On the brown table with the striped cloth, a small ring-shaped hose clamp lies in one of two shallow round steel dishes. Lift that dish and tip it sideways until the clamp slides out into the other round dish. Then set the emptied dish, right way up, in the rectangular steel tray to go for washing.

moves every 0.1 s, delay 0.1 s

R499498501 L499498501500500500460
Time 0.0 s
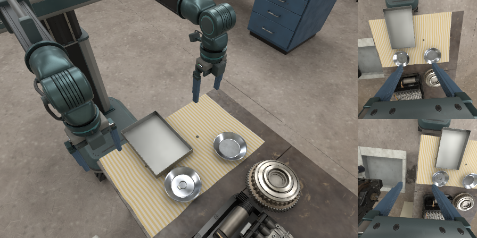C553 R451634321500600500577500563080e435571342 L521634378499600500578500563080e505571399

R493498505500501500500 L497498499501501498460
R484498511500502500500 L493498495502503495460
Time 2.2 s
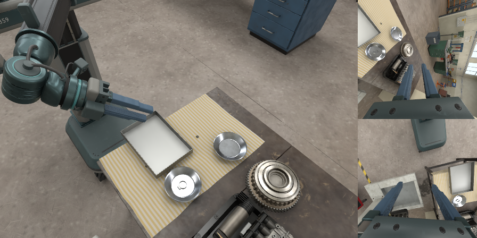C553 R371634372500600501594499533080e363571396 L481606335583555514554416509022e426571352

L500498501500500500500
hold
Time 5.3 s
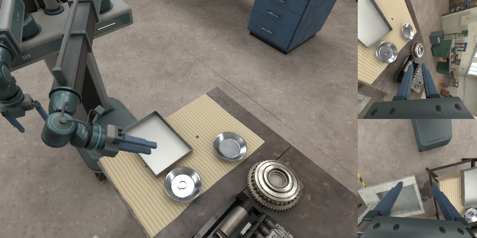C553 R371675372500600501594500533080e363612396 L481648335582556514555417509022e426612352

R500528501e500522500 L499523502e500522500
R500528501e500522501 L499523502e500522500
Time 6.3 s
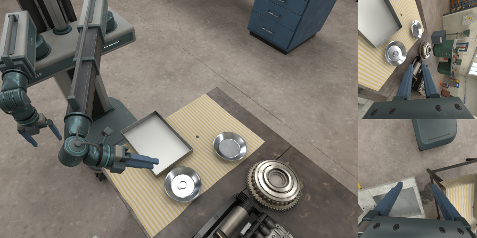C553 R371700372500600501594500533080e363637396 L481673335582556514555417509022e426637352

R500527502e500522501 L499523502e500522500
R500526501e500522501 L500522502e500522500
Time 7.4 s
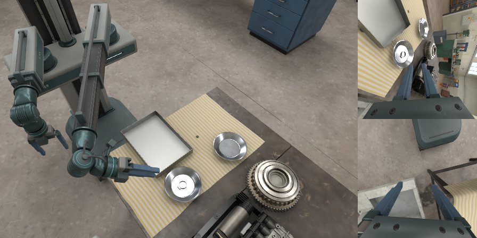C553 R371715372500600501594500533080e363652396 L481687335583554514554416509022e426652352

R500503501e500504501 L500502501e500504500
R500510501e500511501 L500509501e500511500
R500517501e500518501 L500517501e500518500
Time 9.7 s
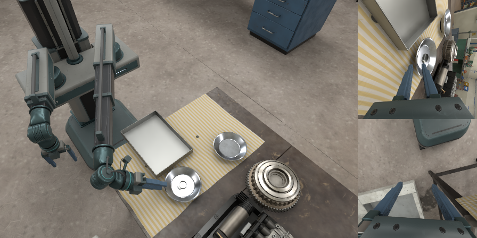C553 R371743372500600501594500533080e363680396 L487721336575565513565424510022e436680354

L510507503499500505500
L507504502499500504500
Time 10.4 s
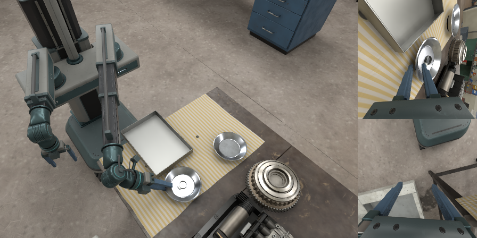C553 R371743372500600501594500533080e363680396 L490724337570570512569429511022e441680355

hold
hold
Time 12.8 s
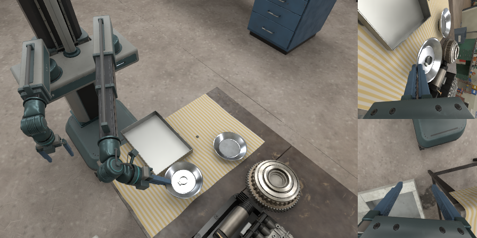C553 R371731372500600501594500533080e363668396 L490713337570570512569429511003e441668354

L505497507500504499500
L512497514500508499500
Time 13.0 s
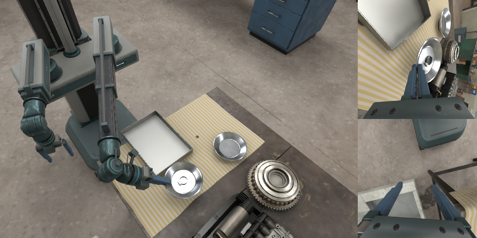C553 R371731372500600501594500533080e363668396 L491713337571570511569428510003e441668356

L520497521500512499500
L526498526500515499500
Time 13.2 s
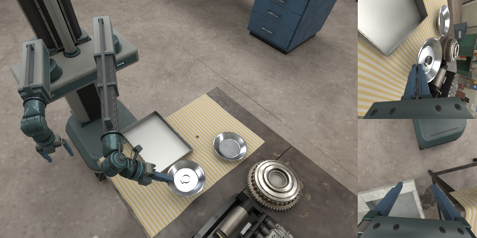C553 R371731372500600501594500533080e363668396 L495712341571570504570428504003e444668364

L528498528499517499500
L529497528499517499500
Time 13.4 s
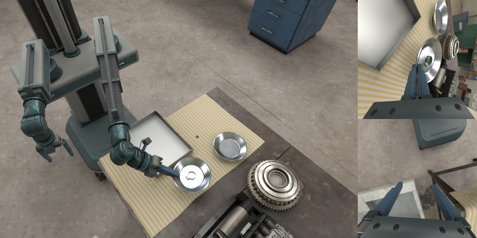C553 R371731372500600501594500533080e363668396 L501713347571570495570429495003e449668375

L529497527500516499500
L528497526499516499500
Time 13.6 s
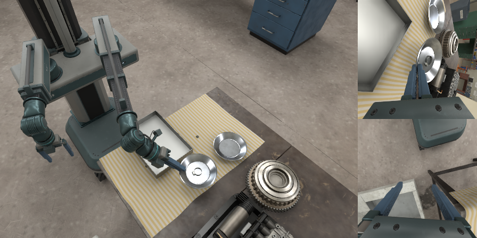C553 R371731372500600501594500533080e363668396 L508712353570570486569429487003e455668386

L527497525498515500500
L526497524496514500500
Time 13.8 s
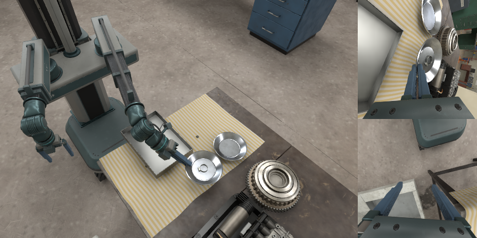C553 R371731372500600501594500533080e363668396 L514712358568570477567428480003e461668396

L526497522495514501500
L524497521494513502500
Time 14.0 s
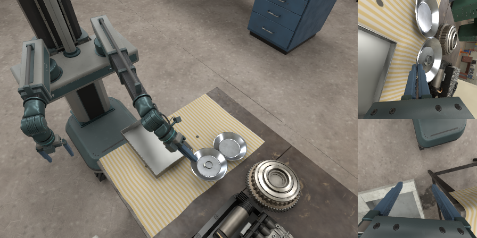C553 R371731372500600501594500533080e363668396 L520712362564570467565429475003e467668406

L521496518493511503500
L517496515493509503500
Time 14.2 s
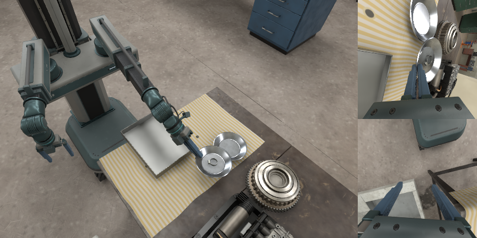C553 R371731372500600501594500533080e363668396 L524712366558569458565429473003e474668414

L514495512494507502500
L511495510495506502500
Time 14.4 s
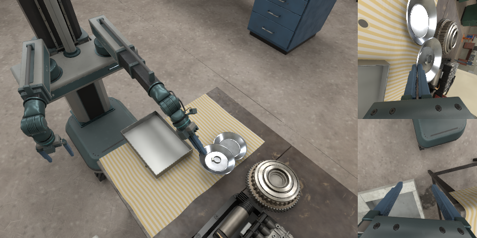C553 R371731372500600501594500533080e363668396 L528712369554569452565429472003e479668420

L508496508496504502500
L506496506497503501500
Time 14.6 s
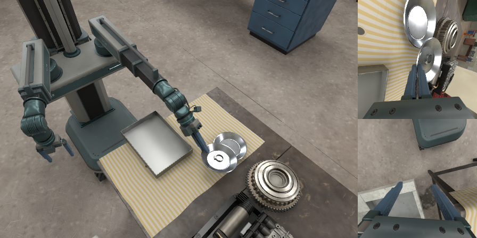C553 R371731372500600501594500533080e363668396 L530711370551568448565430472003e482668423

hold
L500497502499500500500
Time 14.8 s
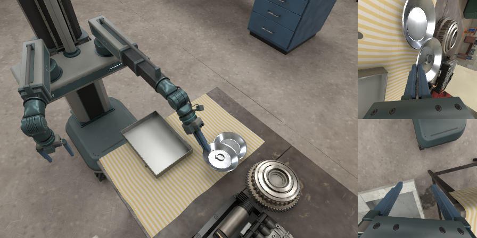C553 R371731372500600501594500533080e363668396 L531711371550568446565430472003e483668425

hold
hold
L500497501497500501500
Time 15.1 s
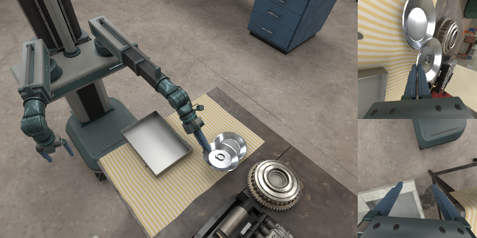C553 R371731372500600501594500533080e363668396 L530711371550568446566430472003e483668425

L500495501494500503500
L500493502491500506500
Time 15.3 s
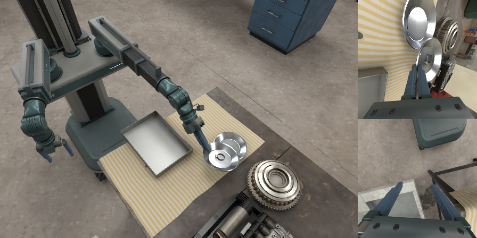C553 R371731372500600501594500533080e363668396 L531711371548567444567431475003e484668426

L500491502488500507500
L500490503488500508500
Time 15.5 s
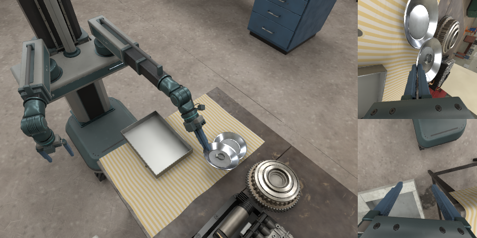C553 R371731372500600501594500533080e363668396 L531709371544565438571433480003e486668429

L499491504488501509500
L499492506489501510500
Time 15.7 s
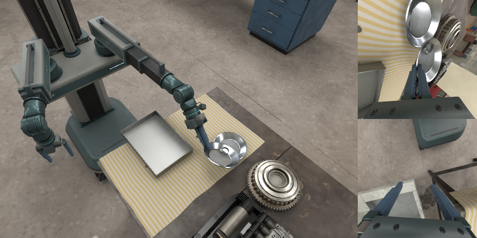C553 R371731372500600501594500533080e363668396 L531708372541563434575435484003e487668431

L498492508490501511500
L498493508491501512500
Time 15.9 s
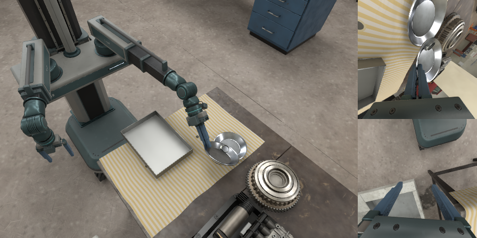C553 R371731372500600501594500533080e363668396 L530707373535561429580441488003e490668435

L499493508491501512500
L500493509492501512500
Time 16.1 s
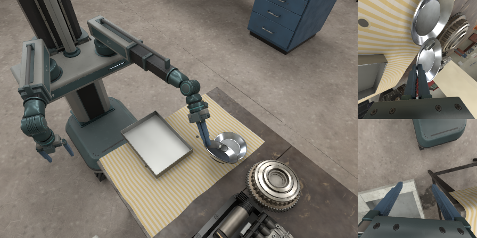C553 R371731372500600501594500533080e363668396 L530706375527559424586450492003e494668440

L500493510493501512500
L501492509493502512500
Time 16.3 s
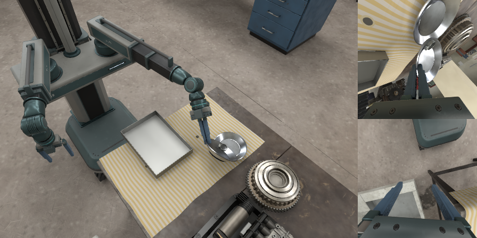C553 R371731372500600501594500533080e363668396 L530705376522558422589456493003e496668441

L502492509493502513500
L503492509494502513500
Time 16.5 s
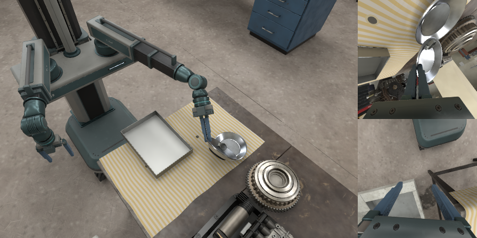C553 R371731372500600501594500533080e363668396 L531703378514555418594467493003e502668446

L504491510494502513500
L504491509495502512500
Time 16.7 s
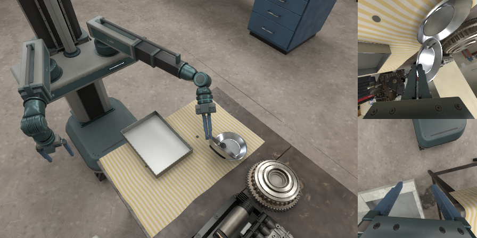C553 R371731372500600501594500533080e363668396 L532702380507553416597476493003e507668448

L503492507496502510500
L502494505497502507500
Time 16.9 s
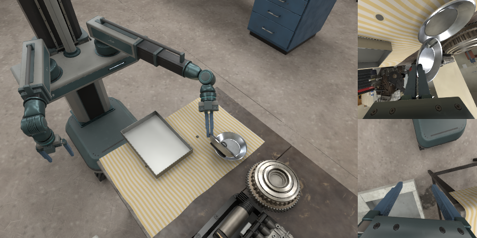C553 R371731372500600501594500533080e363668396 L533701382503552414598482492003e509668449

L502495504498501504500
L501496502499500502500
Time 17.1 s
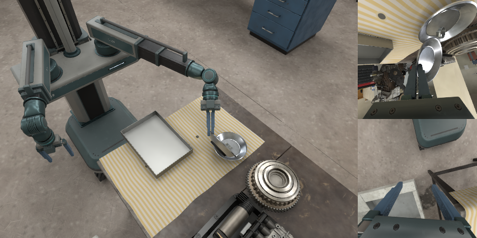C553 R371731372500600501594500533080e363668396 L533700383499550414599487491003e513668451

L500497501499500501500
L499497501
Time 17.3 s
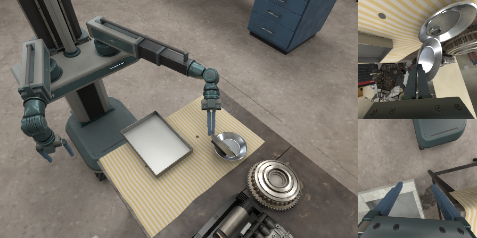C553 R371731372500600500594500533080e363668396 L533700383498550413599488491003e513668451

hold
hold
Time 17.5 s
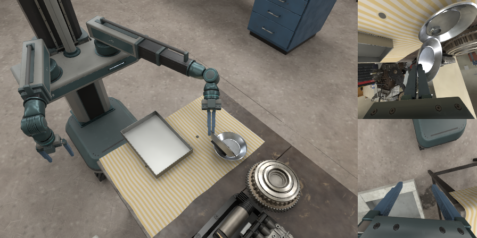C553 R371731372500600500594500533080e363668396 L533700383498550413599489491003e513668451

hold
L498497499499499496500
L496497497499497492500
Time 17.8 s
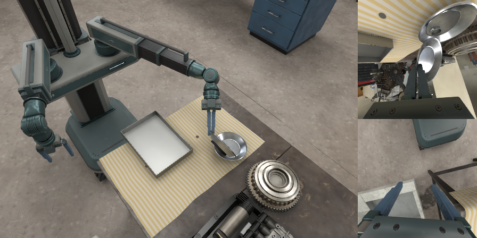C553 R371731372500600500594500533080e363668396 L533700383499550413599488492003e513668451

L491497495500495488500
L486497495501493485500
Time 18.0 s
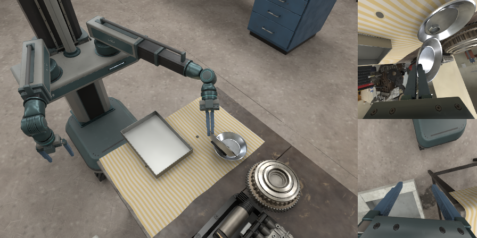C553 R371731372500600500594500533080e363668396 L532700381507550413598479495003e506668450

L481498496502493483500
L477500498504494483500
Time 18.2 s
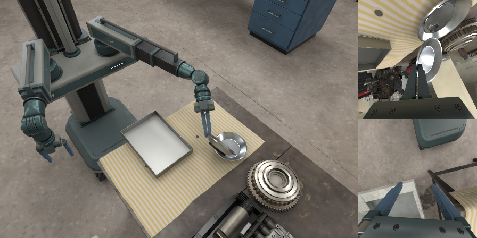C553 R371731372500600500594500533080e363668396 L529700380515550415595470499003e502668450

L473502501506495484500
L469504503508496485500
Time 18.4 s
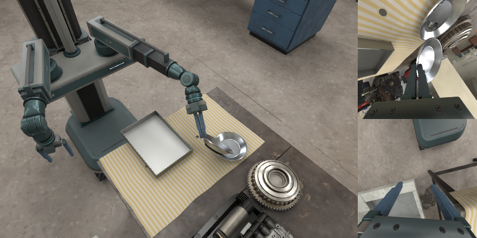C553 R371731372500600500594500533080e363668396 L523701380527551419590456502003e486668448

L464507504510497486500
L461509505512497487500
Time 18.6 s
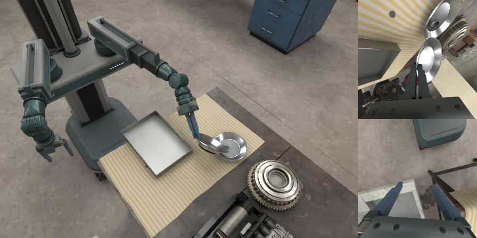C553 R371731372500600500594500533080e363668396 L517702381533553422586449501003e481668448

L458510507513498489500
L454511509514498490500
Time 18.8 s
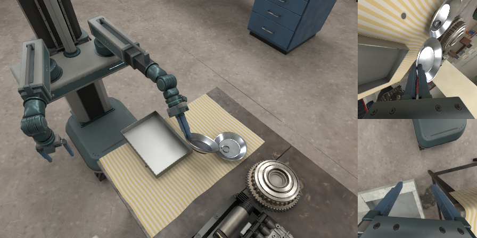C553 R371731372500600500594500533080e363668396 L506705382541559430580440497003e464668446

L454510511515498490500
L454509512515498490500
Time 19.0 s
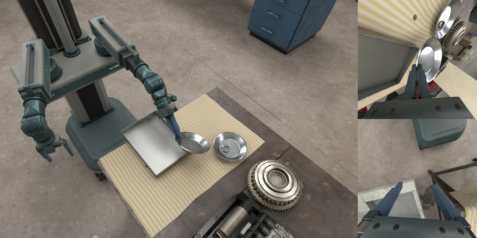C553 R371731372500600500594500533080e363668396 L496708384547563438576435491003e453668445

L455508513516499490500
L456507513516499491500
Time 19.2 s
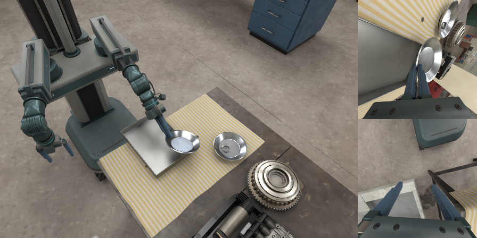C553 R371731372500600500594500533080e363668396 L486710387552566446571431484003e442668444

L459504512514498492500
L464502511512498493500
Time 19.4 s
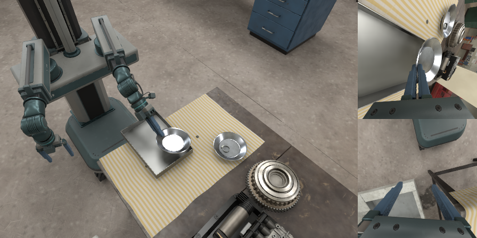C553 R371731372500600500594500533080e363668396 L479711389556568452568430478003e437668443

L470500509510499494500
L476500508508500495500
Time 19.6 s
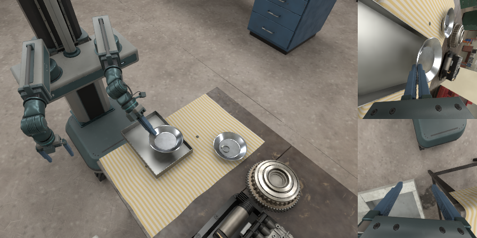C553 R371731372500600500594500533080e363668396 L471712392560569461564428472003e426668441

L481499506506500497500
L487499505504499498500
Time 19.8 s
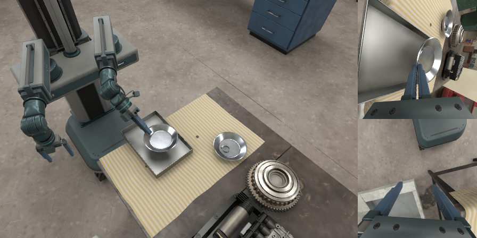C553 R371731372500600500594500533080e363668396 L466712393562569464562428469003e422668440

L493498503
L498498501
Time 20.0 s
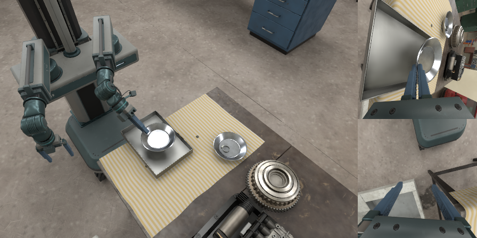C553 R371731372500600501594500533080e363668396 L465712393563570466562428468003e421668440

hold
hold
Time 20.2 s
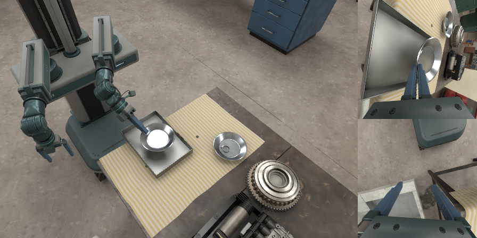C553 R371731372500600501594500533080e363668396 L465712393563570466562428468003e420668440

L500498501500500499500
hold
R499501501 L500500501
R500508501e500509501 L500507501e500509501
